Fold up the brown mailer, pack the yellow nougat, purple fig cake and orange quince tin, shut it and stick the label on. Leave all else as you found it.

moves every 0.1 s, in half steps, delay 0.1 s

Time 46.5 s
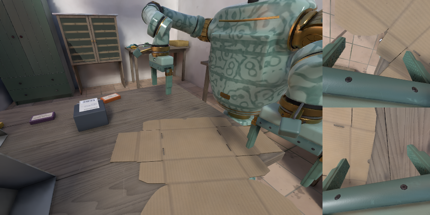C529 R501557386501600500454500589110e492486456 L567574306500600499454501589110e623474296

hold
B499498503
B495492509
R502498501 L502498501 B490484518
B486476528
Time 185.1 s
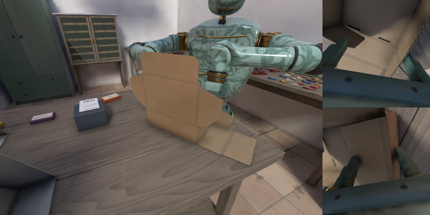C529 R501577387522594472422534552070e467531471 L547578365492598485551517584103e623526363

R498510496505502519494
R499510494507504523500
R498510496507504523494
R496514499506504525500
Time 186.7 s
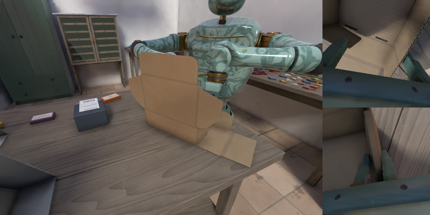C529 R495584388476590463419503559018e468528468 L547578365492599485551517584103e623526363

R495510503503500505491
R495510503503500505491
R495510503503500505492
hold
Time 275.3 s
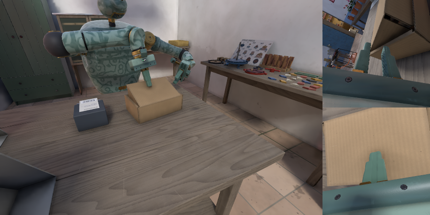C529 R487562410526596486418514445000e405515395 L520565433457524413479591535022e546551553

hold
R498512503504500501500 L503496505512484514500
R493522505509500505500 L509496512523470528500e519426518
R492524507511500506500 L509494515524468531500e518422516
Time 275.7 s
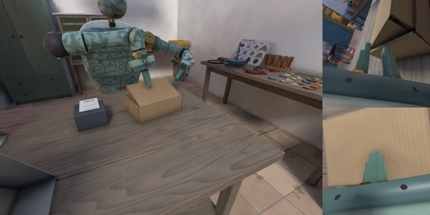C529 R487564410524596489417515445000e404516394 L521565434465527411466586539022e548543555

R495522506509500507500 L506494515519472528500e506458515
R496520505508500506500 L503496512517474524500e497492513
R496520505508500506500 L506496512520472526500e495508513
R496524505511500506500 L509494515524466531500
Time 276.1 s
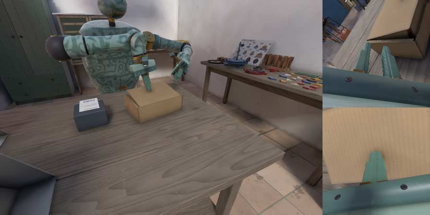C529 R486569411520598496417515446000e405519395 L522564437478534409443571541022e548539558

R496526505511500506500 L511494519527460537500
R498522503 L511494519530456539500
R499518502 L510494520530456539500
R500516500 L507494521529458538500
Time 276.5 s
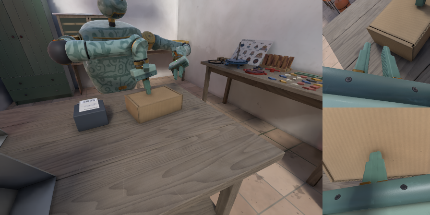C529 R485573412517598501416515447000e406522395 L525562441494549413416544531022e548539558

R500514500 L506496522530458539500
L507498521530458539500
L507498521530458539500
L506496522530458539500
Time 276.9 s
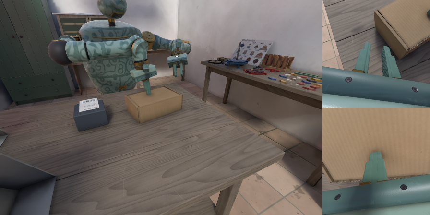C529 R486573412517598501417515447000e406522395 L526561446504566425401513507022e549539553

L504496524530458539500
L503496522530458539500
L503496522529458541500
L502494524531458542500
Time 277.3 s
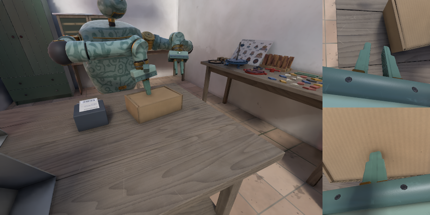C529 R486573412517598501417515447000e406522395 L527560450504580440403490480022e551537548

L501494518525466533500
L498498509515482517500
L499500502
hold
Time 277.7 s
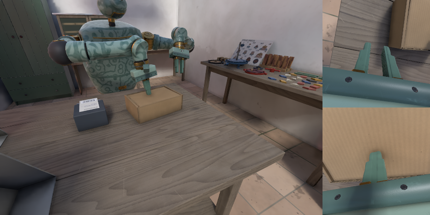C529 R486573412517598501417515447000e406522395 L527560453499588452412477459022e552534544

hold
hold
hold
L501502498
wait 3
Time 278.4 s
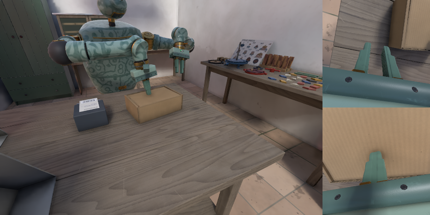C529 R486573412517598501417515447000e406522395 L527560453499588452412477459022e552534544

R496484505
R494456508
R494432508
R493430509
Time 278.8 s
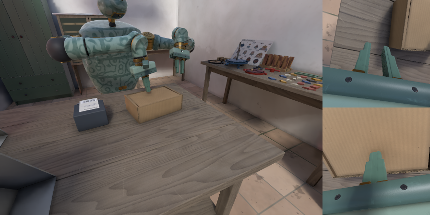C529 R485566413517598501416515447000e405517395 L527560453499588452412477459022e552534544

R497456508
hold
L500500500
hold
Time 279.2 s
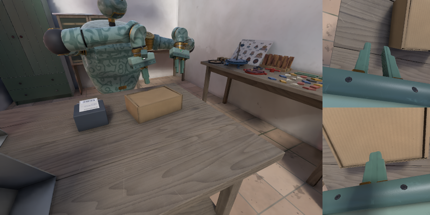C529 R484560414517599501416515447000e405513395 L527560453499588452412477459022e552534544

B499500500
B492500500
B478501500
B463501500
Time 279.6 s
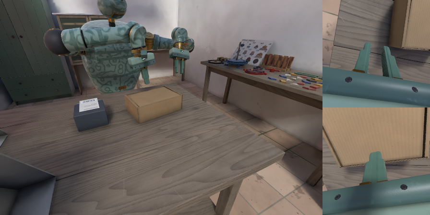C529 R483561415517599501416515447000e405513396 L526560454499588452412477459022e551534545

B452502500
B445502500
B443502500
B447502500
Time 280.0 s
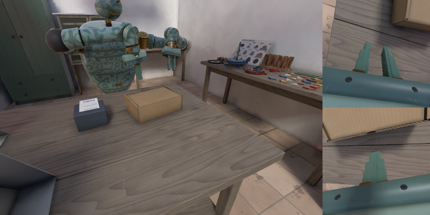C529 R470560437517599501417515447000e391513418 L513560476499588452412477459022e538534566

B456502500
B468501500
B484501500
R501502496
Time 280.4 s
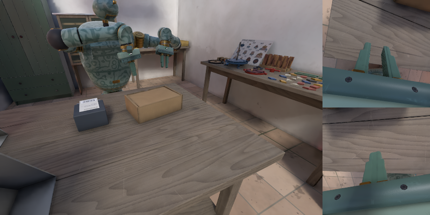C529 R463560449517598500417515447000e384513430 L506560488499588452412477459022e531534578

hold
hold
hold
R473498479485480506500
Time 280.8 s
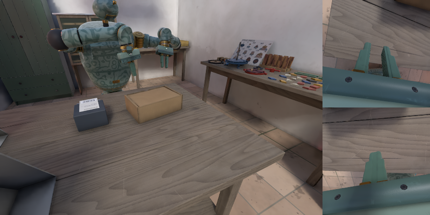C529 R463560448517598501416515447000e384513430 L506560488499588452412477459022e531534578

R449500455470460512510
R438498446466452514507
R438498446466450514506
R439498445463450514500
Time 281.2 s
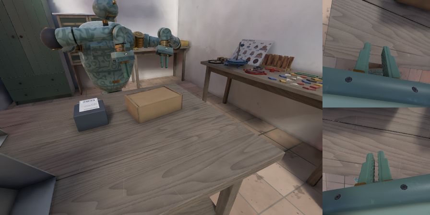C529 R453560440512598485434497425004e379511428 L506560487499588452412477459022e531534578

R439498445463450514516
R439496448463450514500
R441496449465452516508e441522487
R442496447465452516500
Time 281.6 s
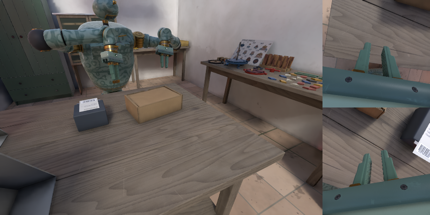C529 R439560427513591461471466411028e364514424 L506560487499588452412477459022e531534578

R442496447465452516505
R444496448463452514500
R445496450463452514500
R445496450465452513500
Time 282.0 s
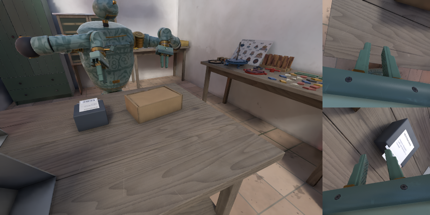C529 R427559415521580444508441419033e347522423 L506560487499588452412477459022e531534578

R444496451466456514500
R443496453477468510500
R448498457488482506500
R467498474
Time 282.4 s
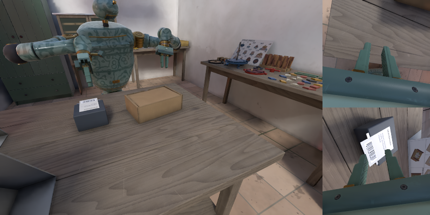C529 R415558405530571437530430435033e328527427 L506560487499588452412477459022e531534578

R489498491497498500500
hold
hold
hold
hold
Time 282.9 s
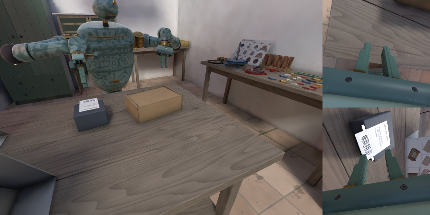C529 R414558404531570436531429437033e326527428 L506560487499588452412477459022e531534578

R499500502
hold
R499500502
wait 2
R497516508485500493500
R495534513470500484500
R492540517462500480500
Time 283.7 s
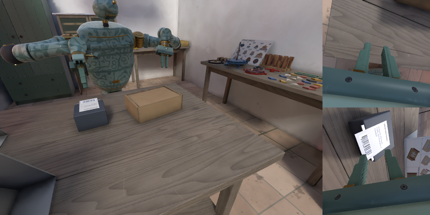C529 R413561405533565431528424442033e324531429 L506560487499588452412477459022e531534578

R493538515464500482500
R500538503465498483500
R508536486470498484500
R515528471482498491500
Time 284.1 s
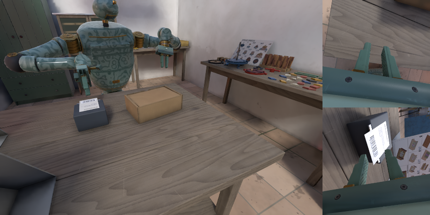C529 R413569406539543419518410461033e322539432 L506560487499588452412477459022e531534578

R518518464492500497467
R513506474
hold
hold
